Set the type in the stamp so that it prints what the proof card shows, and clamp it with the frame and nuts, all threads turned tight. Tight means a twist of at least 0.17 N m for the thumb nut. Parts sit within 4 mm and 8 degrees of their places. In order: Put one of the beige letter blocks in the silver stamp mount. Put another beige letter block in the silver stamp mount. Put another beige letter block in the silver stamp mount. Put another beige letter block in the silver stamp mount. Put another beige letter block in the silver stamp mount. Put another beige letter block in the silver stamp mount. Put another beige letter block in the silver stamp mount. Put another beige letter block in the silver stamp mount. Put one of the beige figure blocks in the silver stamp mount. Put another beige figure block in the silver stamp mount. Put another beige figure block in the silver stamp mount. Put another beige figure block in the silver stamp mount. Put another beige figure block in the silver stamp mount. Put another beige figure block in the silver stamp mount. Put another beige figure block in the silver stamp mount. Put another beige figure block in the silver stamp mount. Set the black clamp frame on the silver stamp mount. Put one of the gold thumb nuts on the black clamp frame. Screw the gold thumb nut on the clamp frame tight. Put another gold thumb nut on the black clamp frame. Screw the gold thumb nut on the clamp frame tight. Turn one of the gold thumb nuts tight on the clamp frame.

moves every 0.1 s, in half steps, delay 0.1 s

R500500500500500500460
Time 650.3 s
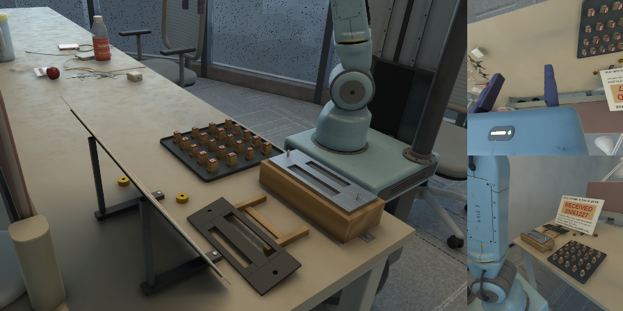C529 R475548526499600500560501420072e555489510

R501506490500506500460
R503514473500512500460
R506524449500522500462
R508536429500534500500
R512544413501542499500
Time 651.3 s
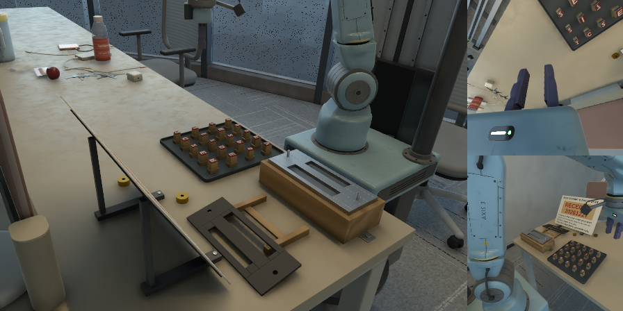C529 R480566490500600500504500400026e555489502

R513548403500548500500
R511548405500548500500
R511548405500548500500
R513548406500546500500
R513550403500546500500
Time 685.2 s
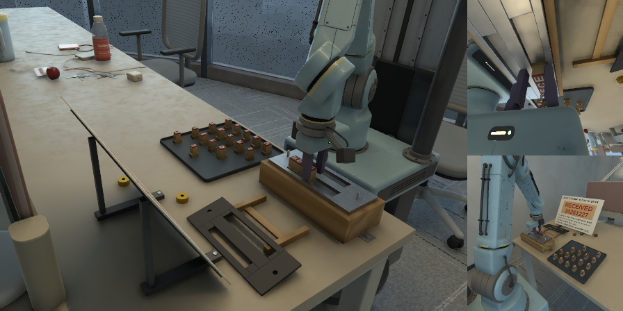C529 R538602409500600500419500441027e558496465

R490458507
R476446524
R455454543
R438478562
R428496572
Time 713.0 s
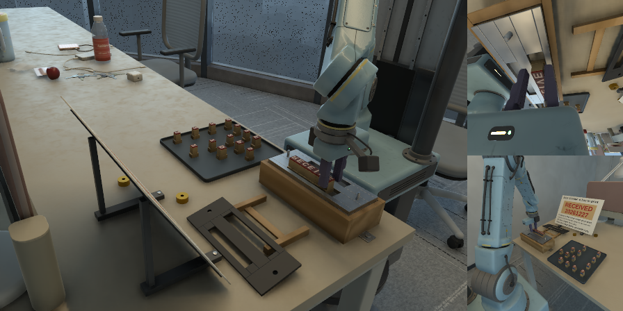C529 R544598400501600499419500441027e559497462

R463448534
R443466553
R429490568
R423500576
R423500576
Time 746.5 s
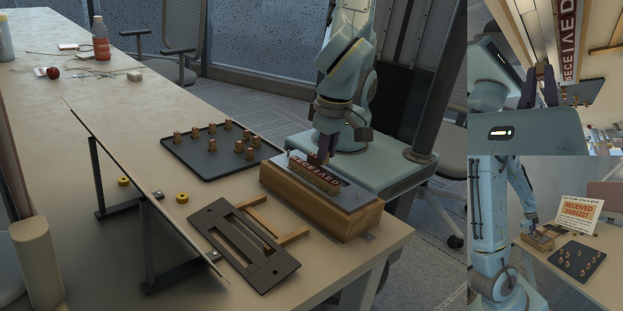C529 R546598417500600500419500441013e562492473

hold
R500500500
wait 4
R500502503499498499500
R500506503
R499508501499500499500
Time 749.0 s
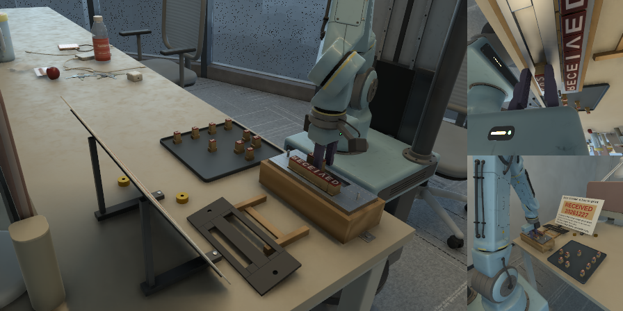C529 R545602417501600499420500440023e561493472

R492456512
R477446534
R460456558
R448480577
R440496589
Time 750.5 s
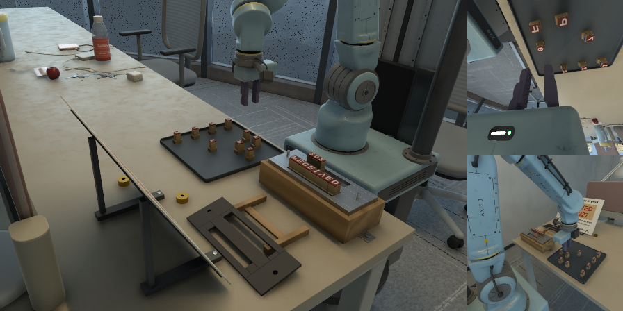C529 R505592477501600499420500440023e561487497

R460528558
R473544541
R483556525501502501500
R489556515
R496546507
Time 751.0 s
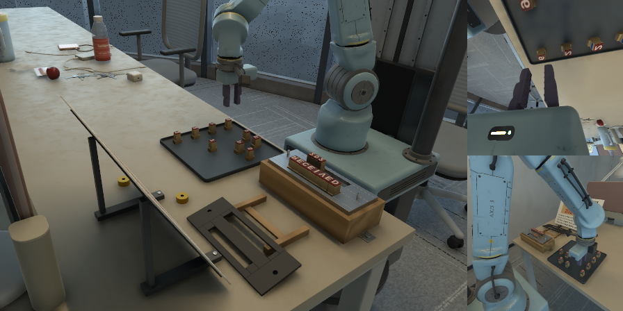C529 R496603489500600500419500441023e548491496

R500530503
hold
hold
hold
R499500499
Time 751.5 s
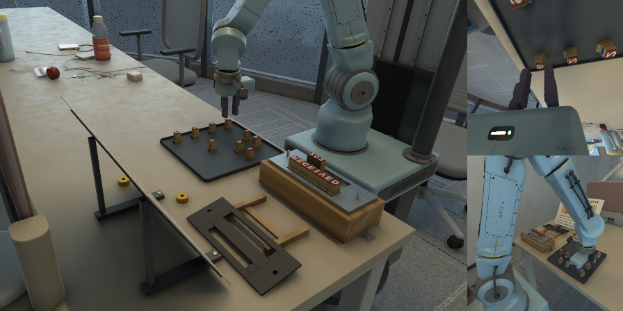C529 R496608490500600500419500441023e545492496

hold
hold
hold
R500510500
R500522500
R499526501
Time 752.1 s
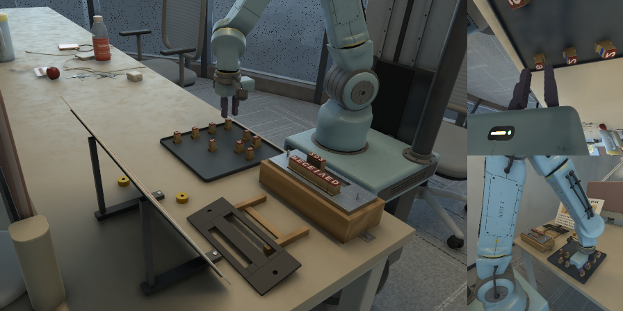C529 R496610490500600500419500441023e543493495

R501522501e479508505
R501518501
R501514501
R501508501
R501502501
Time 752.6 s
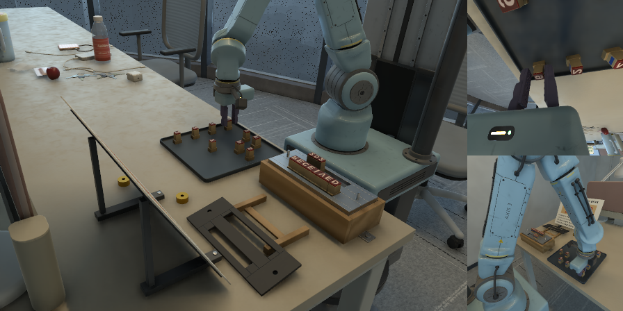C529 R496615490500600500419500441023e539495496

hold
hold
R500500500500500500484
hold
hold
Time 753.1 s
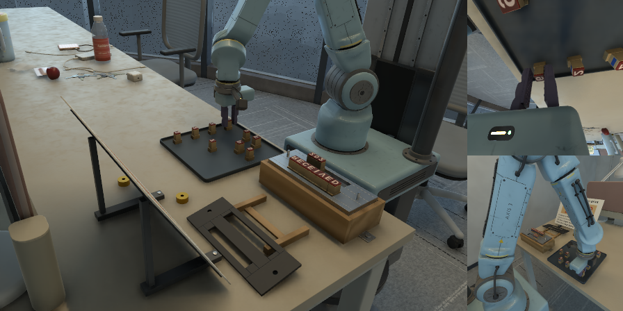C529 R496615490500600500419500441013e539495496

hold
hold
hold
R500490500
R500474500
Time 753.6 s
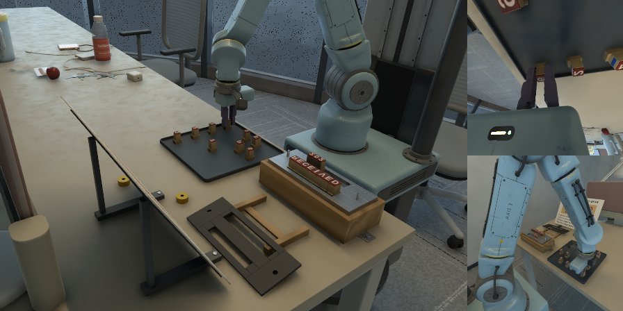C529 R496614490500600500419500441013e539495496

R500452500
R499428499
R507416487
R520416469
R535436448
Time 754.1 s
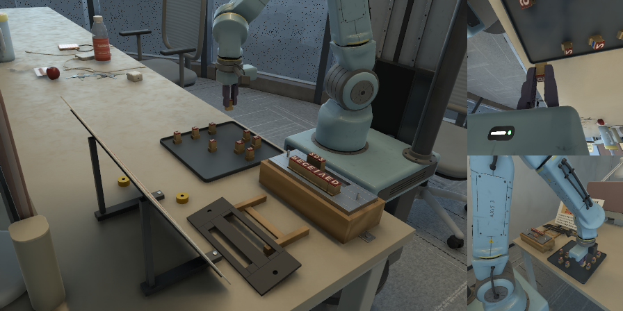C529 R498595487500600500419500441013e556488498

R548468430
R556490415
R558498413
R557498414
R557500414
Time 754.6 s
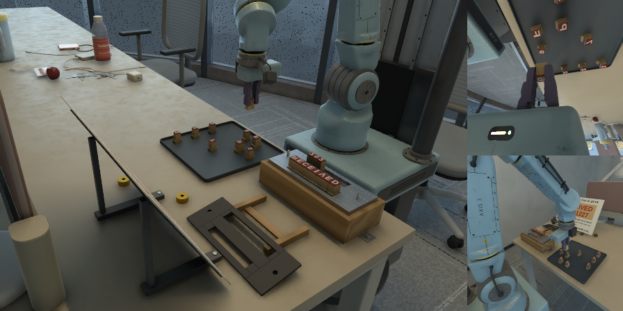C529 R513590465500600500419500441013e566487496

R557502414
R557502414
R557500414
R557500414
R558500413
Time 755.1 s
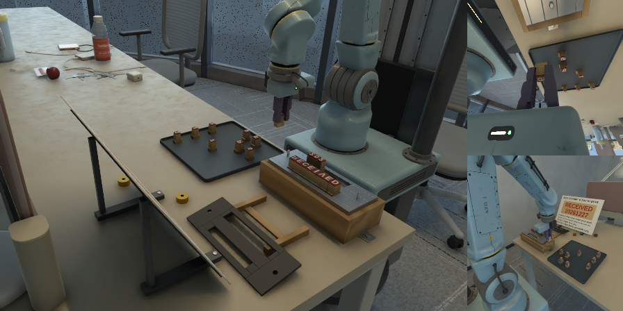C529 R531591439500600500419500441013e567487490

R557500414500498500500
R556500413
R554502417
R548504427
R539508443
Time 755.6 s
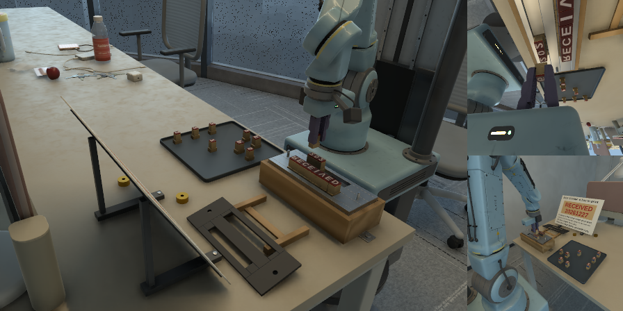C529 R544591419500600500420500441013e565490479

R524516462
R512530481
R504536496
R499534501
R497522503
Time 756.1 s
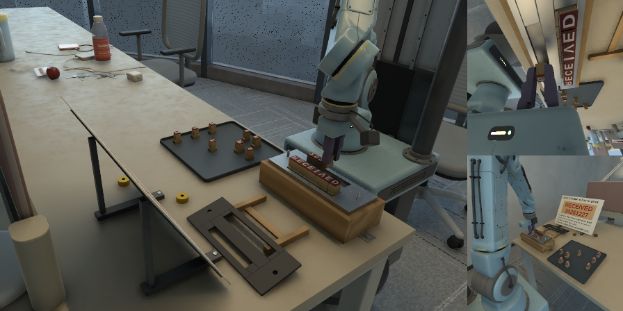C529 R548598414500600500420500441013e562492472

R497510503
hold
R500500500
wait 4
R500502500
R501506499499500499500e490502499
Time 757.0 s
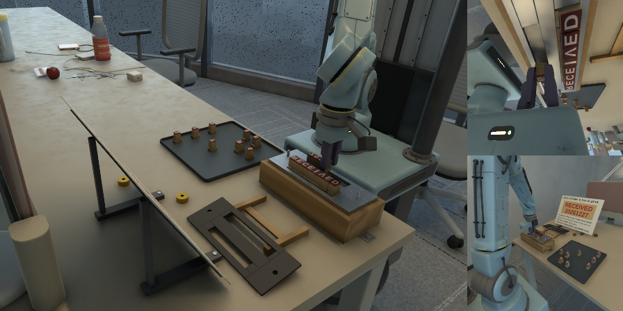C529 R547600414500600500420500440013e562493471

R501508499
R497510500
R499512501
R497514503
R500510503
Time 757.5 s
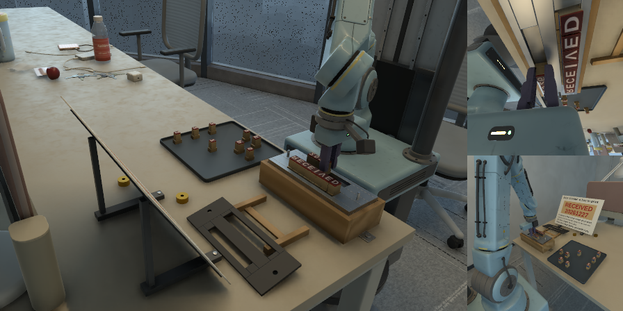C529 R547602414501600499420500440013e560493470

hold
R500502500
hold
hold
R500502500500500500510
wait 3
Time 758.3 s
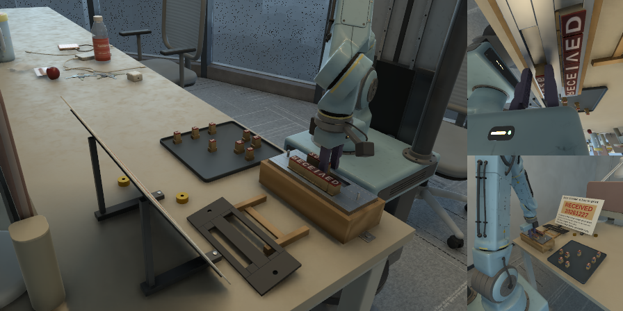C529 R547603414500600499420500440023e560493470

hold
R497500500
R496490499
R499472499
R489456506
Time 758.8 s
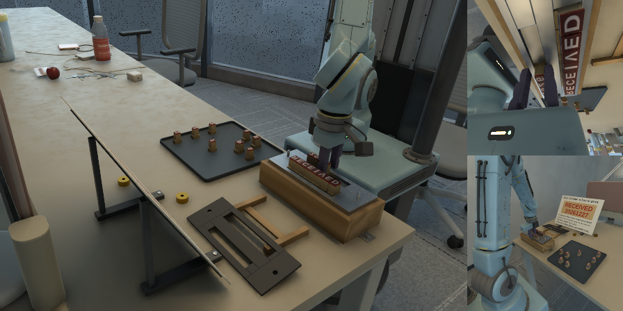C529 R547601414501600499420500440023e561493472

R465448520
R439458537
R421478550
R412496558
R408500559
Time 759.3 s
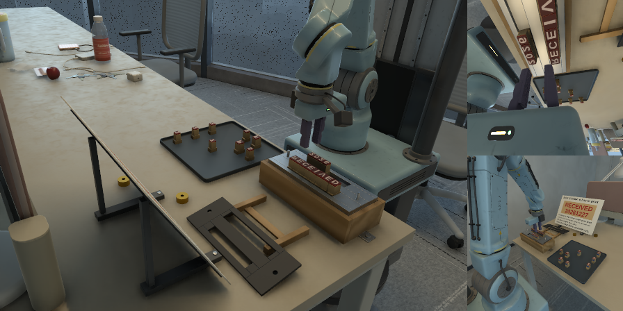C529 R532591423501600499420500440023e560490481

R408500559
R408502559
R409502558
R406500558
R408500556
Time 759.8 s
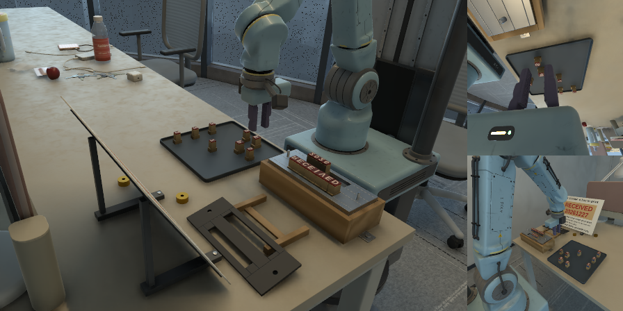C529 R507591439501600499420500440023e552491485

R409500558
R408502559
R408502559e448518518
R409504558
R415506555
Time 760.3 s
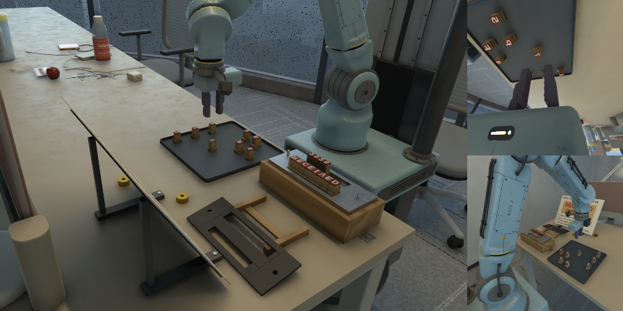C529 R481592455500600500420500440023e538496489

R426516546
R441530538
R461544524
R475556515
R485556508
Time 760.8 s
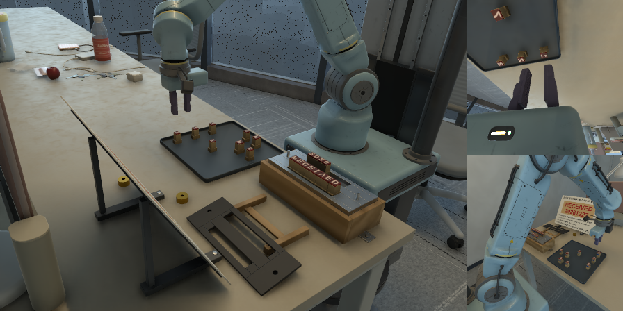C529 R464601466500600500420500440023e526503489

R494546503
R500530503
hold
hold
hold
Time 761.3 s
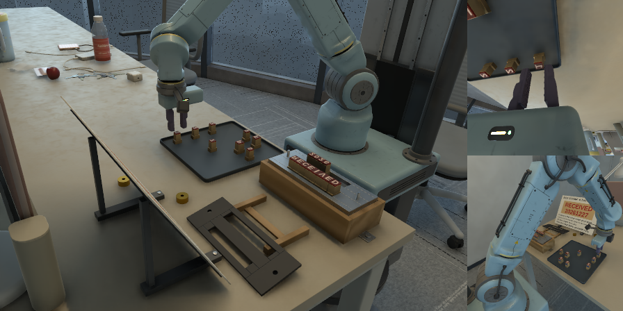C529 R463608466500600500420500440023e522505489

hold
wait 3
R501510499
R503520500500502500500
R503524500
R503522500
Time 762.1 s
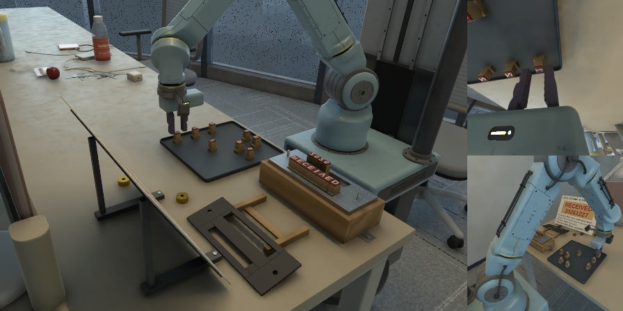C529 R464611466500600500419500441023e521507488

R503518500
R501514501
R501508501
hold
hold
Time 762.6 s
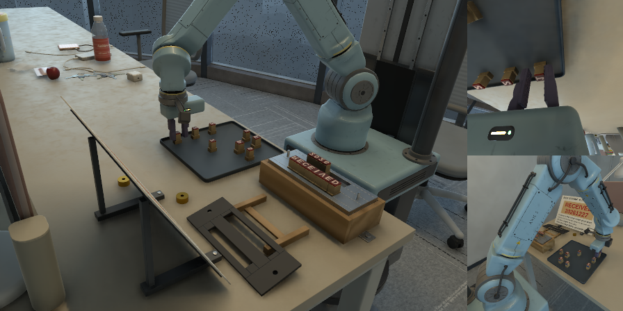C529 R464615466500600500419500441023e519508488

hold
R500500500500500500484
hold
hold
hold
hold
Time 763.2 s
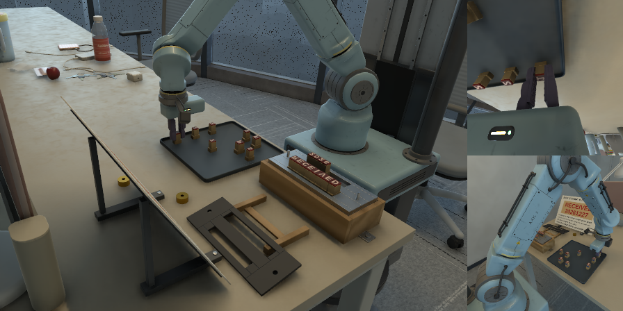C529 R464615466500600500419500441013e519508488

hold
R500496500
R500480500
R500460500
R501432499e532474516
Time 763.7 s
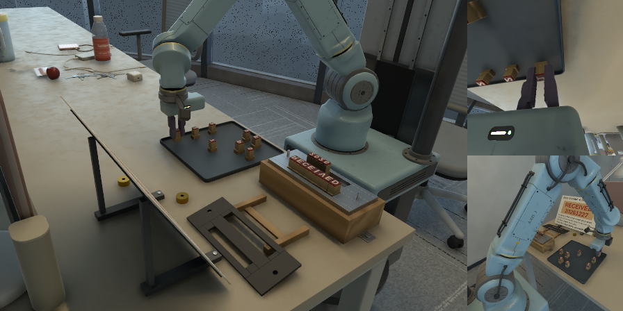C529 R464610467500600500419500441013e522506488

R505412494
R528414482
R554430462
R577458449
R587486444
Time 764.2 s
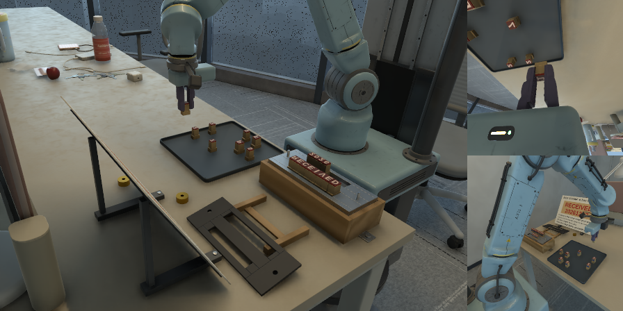C529 R478591458500600500419500441013e537496489

R589498441
R591498439
R592500438
R592500438500498500500
R594500439
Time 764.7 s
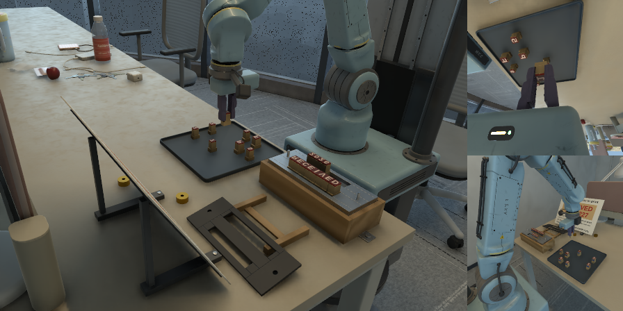C529 R500591443500600500419500441013e551492485

R594500439
R591500439
R591500439
R591500439
R591498439
